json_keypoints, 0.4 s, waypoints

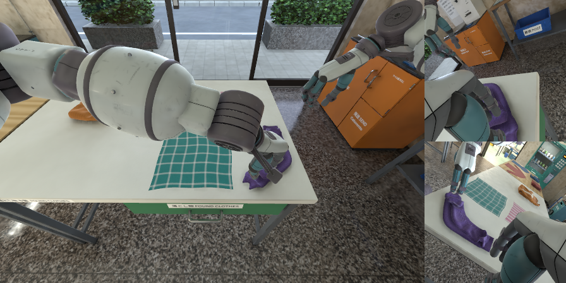R 742 -377 935, 0 1 -100, -3 100 1, 31, tips 21 32 153, 30 83 155, 6 84 154. L 500 -141 866, -1 2 -100, -58 81 2, 26, tips 21 -35 153, 30 -81 155, 6 -81 155. Base. Head 0 48. Camera 244 0 1274, 67 0 -74, 0 -100 0
{"right": {"points": [741.9, -378.1, 1055.2, 742.8, -402.8, 935.1, 741.2, -351.9, 935.4], "thumb": [21.1, 32.2, 153.0], "index": [29.6, 83.2, 154.6], "middle": [5.5, 83.9, 154.4]}, "left": {"points": [501.9, -142.8, 985.9, 487.1, -121.9, 866.5, 513.9, -159.2, 865.4], "thumb": [21.3, -34.9, 153.2], "index": [30.0, -81.1, 154.6], "middle": [6.0, -81.4, 154.6]}, "base": [0.0, 0.0, 0.000], "head": [0.003, 0.838]}

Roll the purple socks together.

{"right": {"points": [742.4, -378.0, 1056.4, 743.3, -402.7, 936.3, 741.7, -351.9, 936.6], "thumb": [21.1, 32.3, 153.0], "index": [30.0, 83.5, 154.2], "middle": [5.8, 84.3, 153.8]}, "left": {"points": [501.1, -141.6, 959.4, 490.0, -125.0, 838.4, 519.8, -166.5, 840.8], "thumb": [21.5, -32.7, 153.2], "index": [30.0, -83.9, 154.6], "middle": [6.0, -84.2, 154.6]}, "base": [0.1, 0.1, 0.000]}
